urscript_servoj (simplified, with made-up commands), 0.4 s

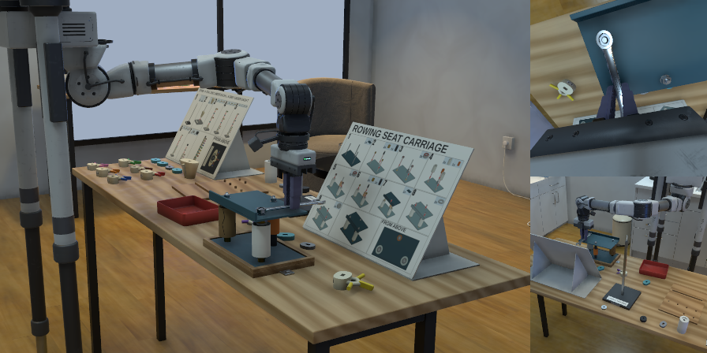R joints 17 96 97 88 83 83 78, 522 -491 139, -1 1 -100, 2 100 1, 13. Torso joints 607. Base. Camera -299 -1731 539, 51 83 -23, 85 -52 0
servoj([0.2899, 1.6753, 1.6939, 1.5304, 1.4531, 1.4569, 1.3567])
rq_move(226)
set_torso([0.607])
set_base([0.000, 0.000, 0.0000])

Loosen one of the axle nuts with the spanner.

servoj([0.2454, 1.6892, 1.7027, 1.6027, 1.4529, 1.4430, 1.1118])
rq_move(255)
set_base([0.000, 0.000, -0.0002])
